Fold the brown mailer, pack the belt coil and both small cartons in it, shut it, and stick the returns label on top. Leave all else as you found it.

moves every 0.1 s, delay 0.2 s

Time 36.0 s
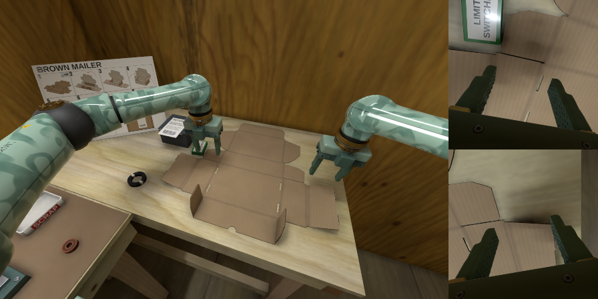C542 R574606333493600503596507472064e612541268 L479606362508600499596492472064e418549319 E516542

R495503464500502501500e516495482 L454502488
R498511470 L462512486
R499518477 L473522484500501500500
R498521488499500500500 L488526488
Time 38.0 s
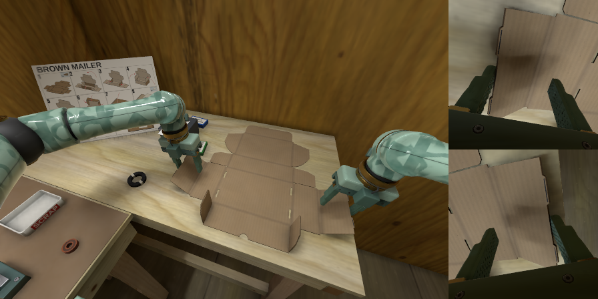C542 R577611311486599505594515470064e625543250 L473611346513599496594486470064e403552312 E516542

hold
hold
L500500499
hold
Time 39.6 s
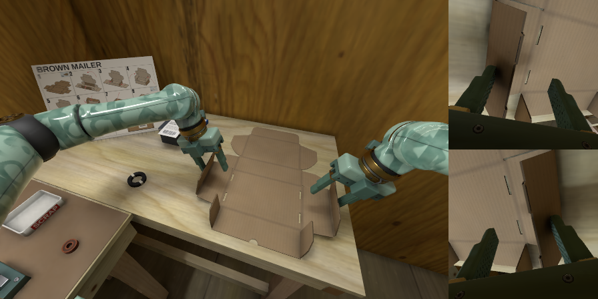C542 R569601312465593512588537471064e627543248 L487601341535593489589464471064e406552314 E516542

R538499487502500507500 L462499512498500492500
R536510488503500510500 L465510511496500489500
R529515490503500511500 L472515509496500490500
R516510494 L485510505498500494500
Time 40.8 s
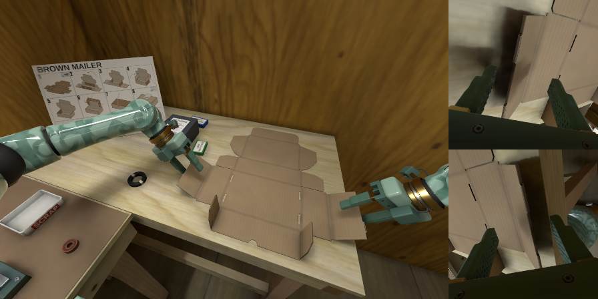C542 R580613308446583517579556474064e632552232 L476613344553583482579444475064e395560304 E516542

R473491508499500496500 L526491490502500504500
R478486507497500491500 L522486493503500509500
R482479506496500487500 L518479494505500513500
R481474506496500486500 L518474493505500514500
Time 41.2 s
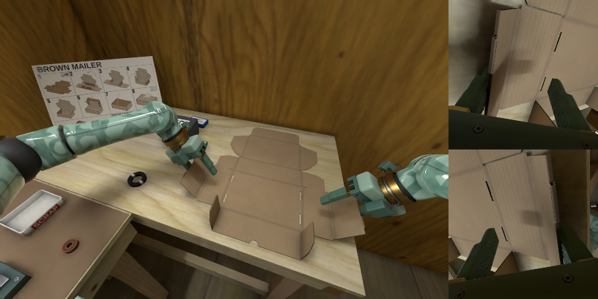C542 R569609312453587516582550473064e629549241 L486609340547587485583451473064e401559309 E516542

R476473507496500488500 L523474491504500512500
R471476509496500490500 L529477490503500510500
R466481511497500491500 L534482488503500509500
R462490512498500492500 L537490487502500508500
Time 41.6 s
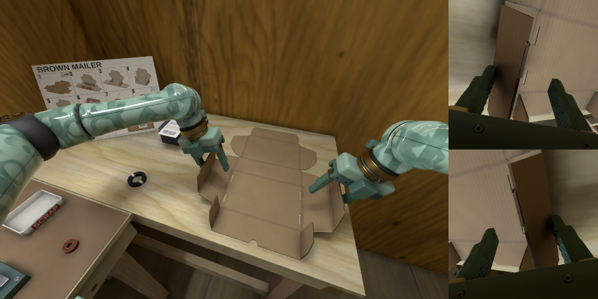C542 R560599315470595510590532471064e623540254 L496599338530595491590469471064e412550317 E516542

R466496510498500493500 L532496488502501507500
R498497500498500494500 L501497499502501506500
R533495489498500494500 L467495511502500506500
R553495483498500493500 L448496517502500507500
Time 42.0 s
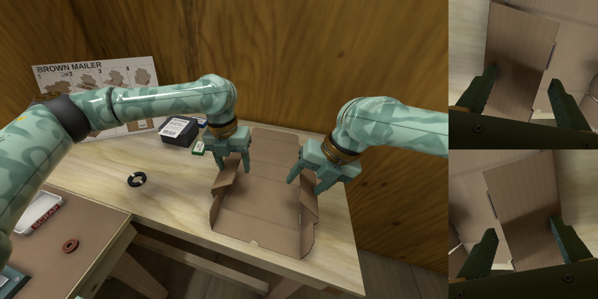C542 R553596317482598506593519470064e613534265 L503596335518598495593481469064e425544321 E516542

R557498485497500493500 L447499521502500507500
R550503499498500494500 L460504528502500506500
R539508514498500495500 L478508535501500505500
R529512532 L497512543
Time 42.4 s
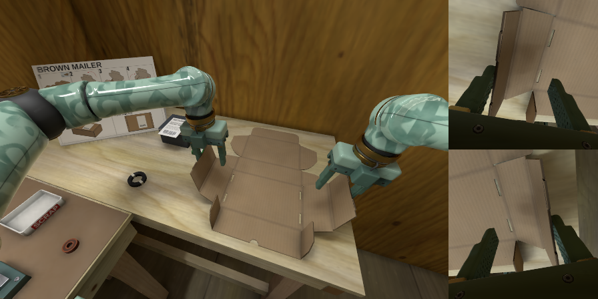C542 R573596315491599504595510469064e621532256 L485596346509600498595491469064e414542318 E516542

R519515544 L512515547
R511520546500500499500 L519520544
R505526540 L520526536
R495536528 L521536519
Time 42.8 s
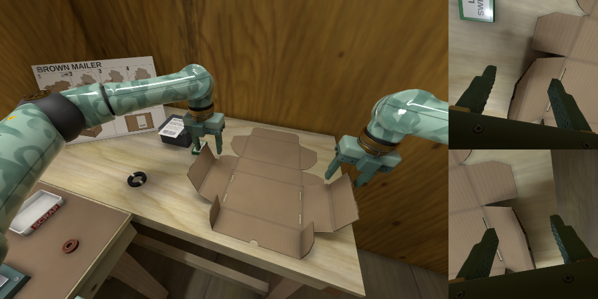C542 R580602330492600502595508469064e615537264 L488602361507600497595492469064e426546321 E516542

R487542517 L521542505
R488530507 L514530499
hold
R499501499 L501501499
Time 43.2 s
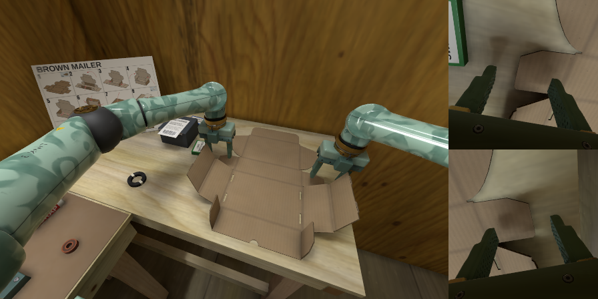C542 R577616338493600502595507469064e607546271 L496616366507600497595493469064e437554321 E516542

hold
R499501500 L501501499
R497506501 L505506498
R493510502 L510510495
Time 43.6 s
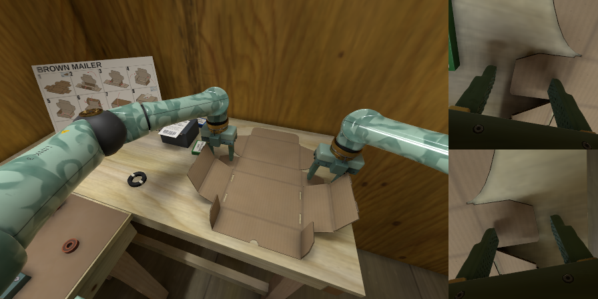C542 R577617338493600503595508469064e607546272 L496617366507600498595492469064e437554322 E516542

R492508503 L512508495
R492502503 L510502496
R491500503 L510501497
R491500503 L510501497500500499500
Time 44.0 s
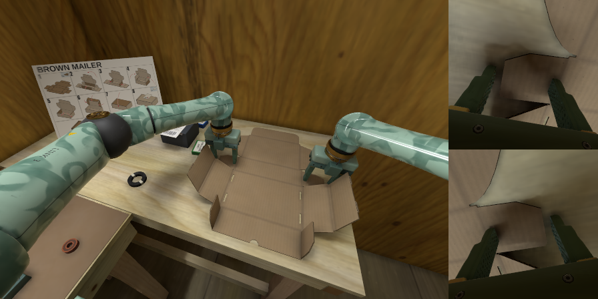C542 R574619340493600503595507469064e605548274 L500619365506600498595493469064e441555322 E516542

R495497502 L506498498
R495492501e499493502 L506493498
R493483501e500488501 L507484497
R489476502 L510476495
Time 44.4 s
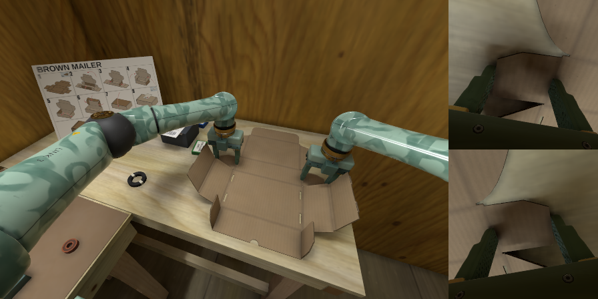C542 R573618340495600502595506469066e603547274 L501618365505600498595494469065e442555321 E516542

R483473504 L516473493
R482477505 L518477492
R495490501 L504491497
R513507495 L488507503
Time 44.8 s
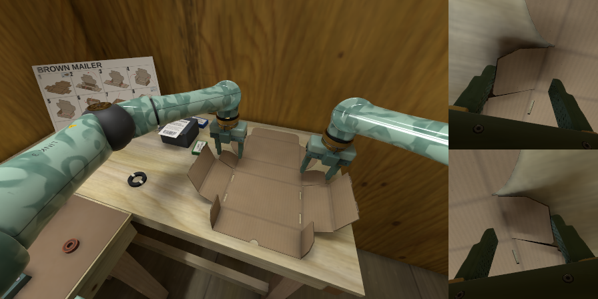C542 R569609342495600502595506469065e602541276 L505608364505600499595495470065e444550323 E516542

R518522494 L483522506
R510527496 L490526503
R498517500 L501517498
R489499503 L510500496
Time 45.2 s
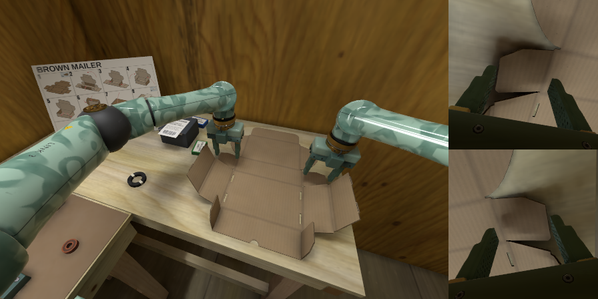C542 R573617340493600503595507469064e605545273 L500616365507600498595493469064e440554322 E516542

R484485505 L516485494
R479479506500500502500 L521478492
R471479508502499506500 L529479489498500495500
R466483510503499510500 L532484489496500491500
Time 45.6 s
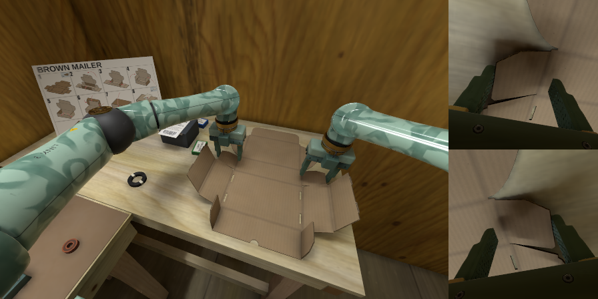C542 R569611342494600503595507469065e602543276 L505611364506600499595494470064e444551323 E516542

R467489510504500511500 L531489490496500488500
R468497509504500512500 L531496489497500488500
R474509507504500512500 L526508490496500488500
R482518506504500511500 L519517493496500489500
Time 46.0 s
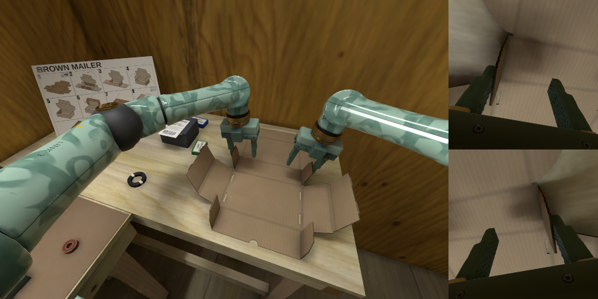C542 R556607346480598507593522470064e599544278 L518607359520598494593479470064e448552322 E516542

R490521503503500508500 L510521497498500492500
R494520501502500505500 L505520498499500495500
R497515500 L501515499
R501506499500500500500 L498506500500500500500
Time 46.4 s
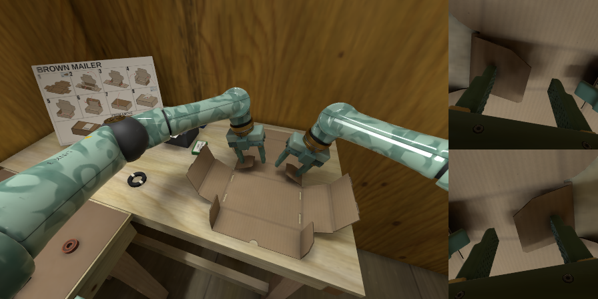C542 R550615347468594511589534471064e599552277 L524615357532594490590467471063e448559320 E516542

R509487496498500495500e503484501 L490488502501500505500
R519468493496500490500 L480469505503500510500
R524454489496500487500 L474455505504500513500
R524454487496500486500 L473455503505500514500
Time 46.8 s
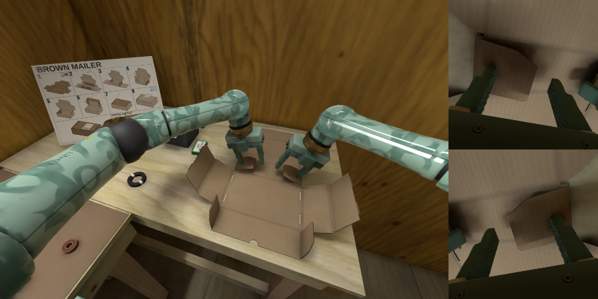C542 R555607345476597508592525470064e599546277 L519607358523597493592475470064e447555321 E516542

R516471491497501491500 L482472502503500510500
R507488497498501496500 L493488501
hold
hold
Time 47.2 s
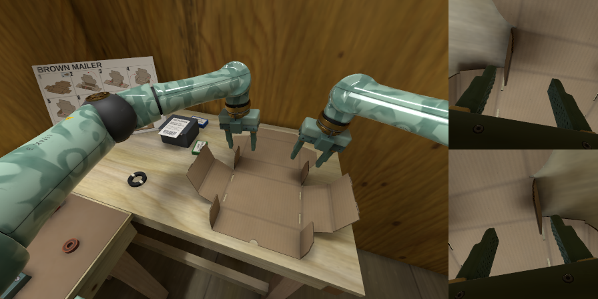C542 R560598343486599505594515469064e601537276 L513598359513599496594487470064e445546323 E516542

hold
hold
R500499499
L499499499
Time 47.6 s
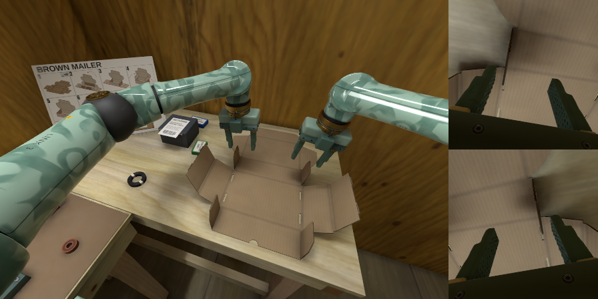C542 R560598343487599505594514469064e601536277 L513598359513599496594487470064e446546323 E516542

hold
hold
hold
R501498490501491499524 L503499493501506500526
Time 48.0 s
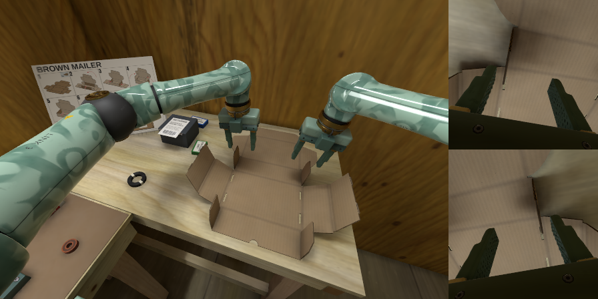C542 R560598343487599505594514469064e601536276 L513598359513599496594487470064e445545323 E516542

R502498480502483499500 L507499486503511500500
R502497475503480499500 L509498481503514500500
R500498475503480499500 L509498481503514500500
R498499476502480499500 L508499483503514500500
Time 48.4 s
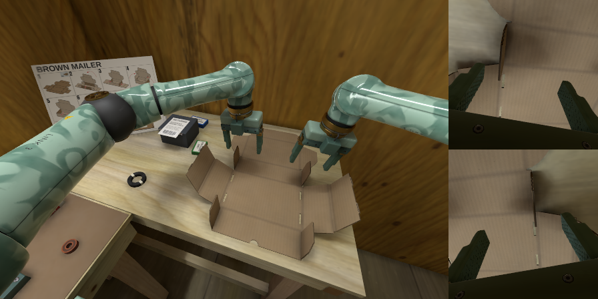C542 R561597336487599505598514488088e606537273 L515597355512599497590488457090e445546323 E516542

R496500476502480499500 L507501483503514500500
R495500476502480499500 L506503483503514500500
R493500476502480499500 L506505483503514499500
R492500476502480499500 L505506484503514499500
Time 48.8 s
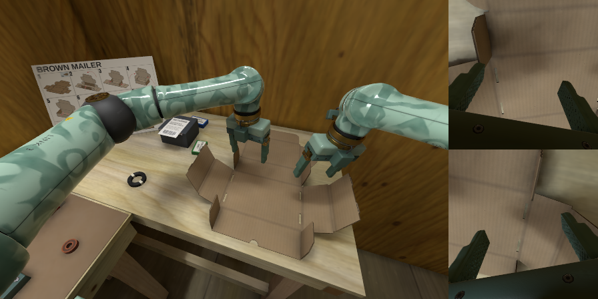C542 R559597325487599505597512521088e612538267 L519598347512599500578491438090e445547323 E516542

R492500476502479499500 L504508484503514500500
R493500477502480499500 L503509484503514500500
R493501477502480499500 L503511484503514500500
R492501476502480499500 L502511485503514500500
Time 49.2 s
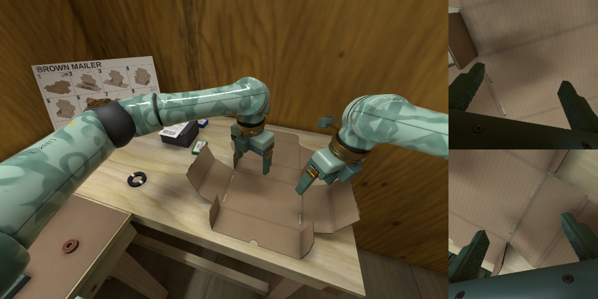C542 R556597315487599505587509549088e615539264 L520602340512599501563493422090e444550322 E516542

R492500476502480499500 L502511485503514500500
R492500476502480499500 L502512484503514500500
R492500477502480499500 L503511484503513500500
R492500477502480499500 L503512486502512500500
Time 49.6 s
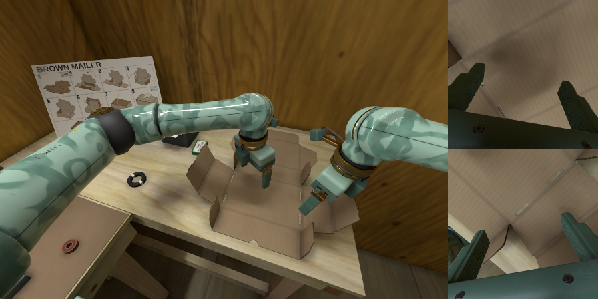C542 R553597306486599505571506570088e618540261 L521606335513599503548497412090e443554322 E516542

R492500477502480499500 L502512487502511500500
R492501476502480499500 L501514489502509500500
R493502477502481499500 L501515492502507500500
R494509481502484499500 L501516495501504500500
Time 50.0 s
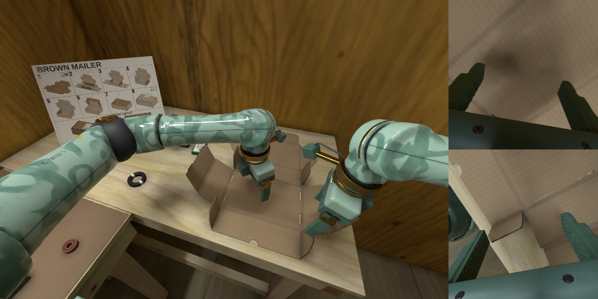C542 R550598296486599504545502589088e620542258 L522612329513599504532500405090e444558321 E516542

R496518486502487499500 L501517498500502500500
R498532493 L500518500
R500539500500498500500 L500516500
R502528508 L500510499
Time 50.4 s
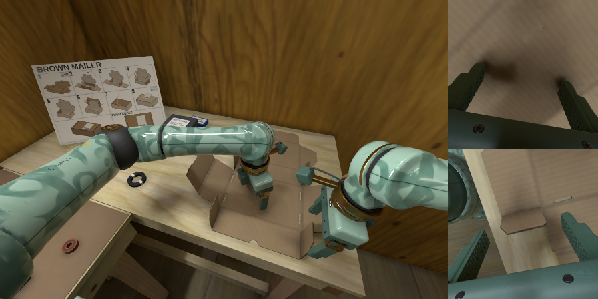C542 R548605291487599505531500595088e621548257 L523619329513599504529500404090e444563319 E516542

R504509514
R505493515
R505485513
R506482516
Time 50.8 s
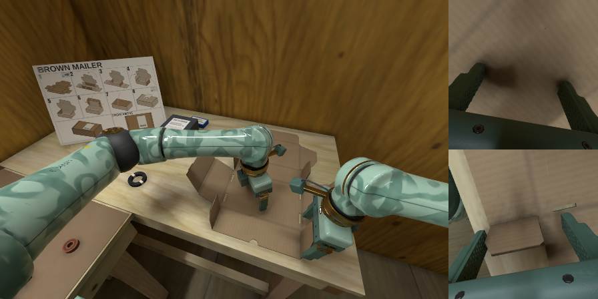C542 R549611295486599504531501595089e620552258 L523619329514599504529500404090e444564320 E516542

R506483519
R507486522 L500511499
R508488523
R508491525
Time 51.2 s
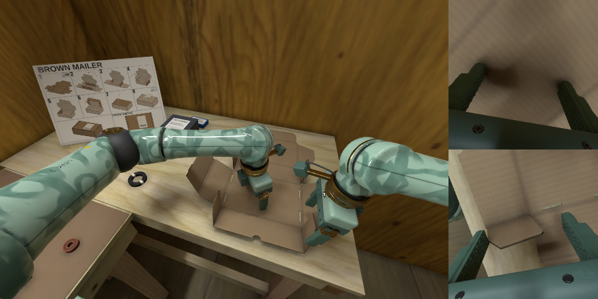C542 R551605301486599503531501595089e619548260 L523619329514599504530500405089e444564320 E516542

R508495525
R509499526
R509502525
R509506524
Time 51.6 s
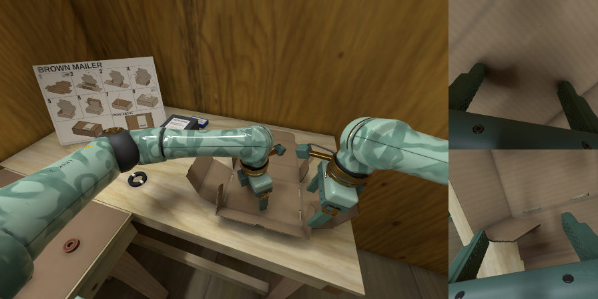C542 R554601310485599503531502595089e617546263 L523619329514599505530500405089e444564320 E516542

R508510522502500499500
R507511519
R506511515
R504509509
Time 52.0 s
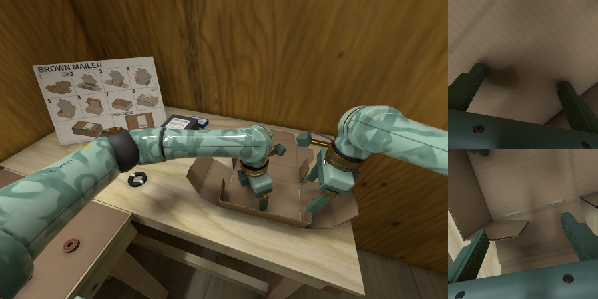C542 R557602318485599503531502595088e615547265 L523619329514599505530500405089e444564320 E516542

hold
R501506501
hold
hold
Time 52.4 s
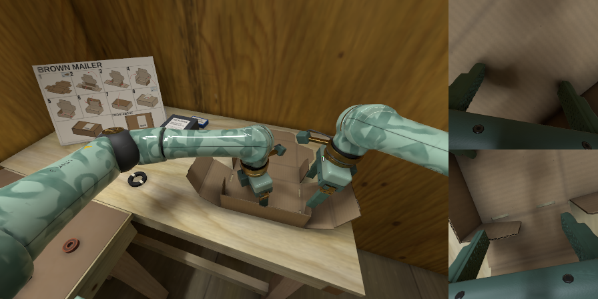C542 R557603320486599504531501595088e614547266 L523619329514599505530500405089e444564320 E516542

hold
L499491498500498500500
L499471496500494499500
L501454497501492497500
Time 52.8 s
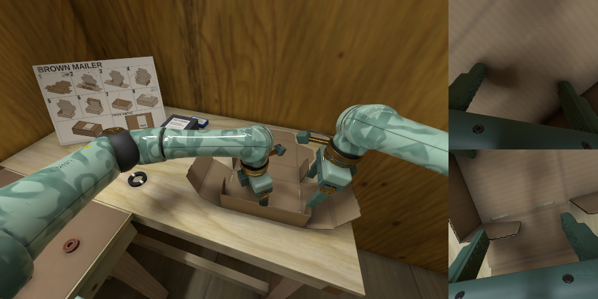C542 R557602320485599503531501595088e614547265 L523618328513599504531500405090e444563320 E516542

L500452493500492497500
L501465483500492498500
L501482472500492498500
L502499467500492498500
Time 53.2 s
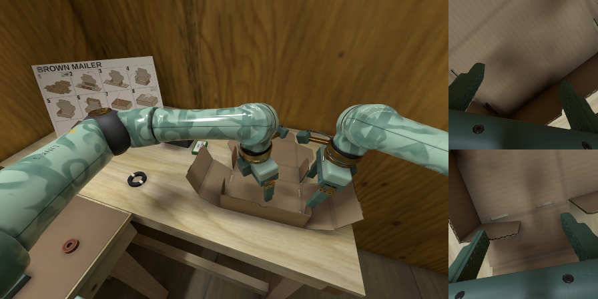C542 R557603320486599504531501595088e614547265 L523601325517598507542499409090e442551322 E516542

L502512471499494499500
L502529483499497499500
L502539497
L502537505
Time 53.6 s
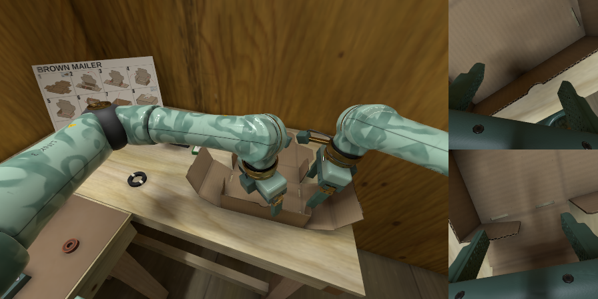C542 R557603320485599504531501595088e614547265 L524605314518598508550498413090e443553322 E516542

L502528508500500500500
L502521506
R500504499 L501517503e500515495
R500498499 L500510501
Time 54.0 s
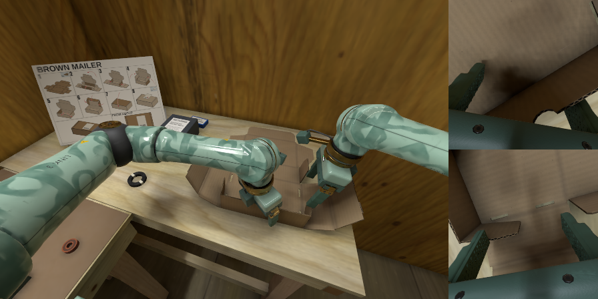C542 R557603320485599504531501595088e614547265 L524618316518598508550498413090e443562320 E516542

R501491503
R507486518501498499500
R511487534500495500500
R514492544500496500500
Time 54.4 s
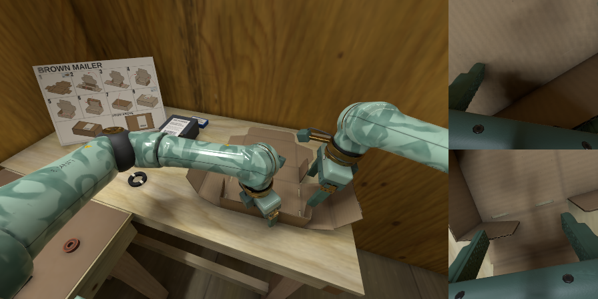C542 R558600323486599504530500595088e613546267 L524619317518598510550500413090e443563320 E516542

R513499546
R511508541
R509515533
R506512519
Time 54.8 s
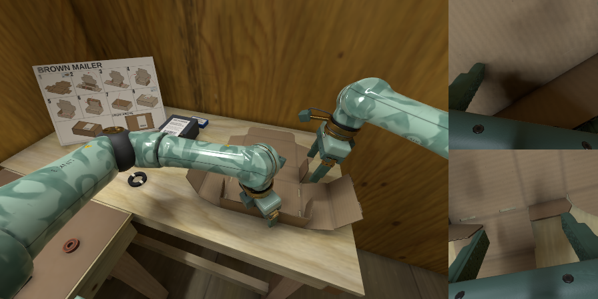C542 R564599340486599503526501596088e604546275 L524619316517598510550500413090e444563320 E516542

hold
R501501502
R500500501
R500504502
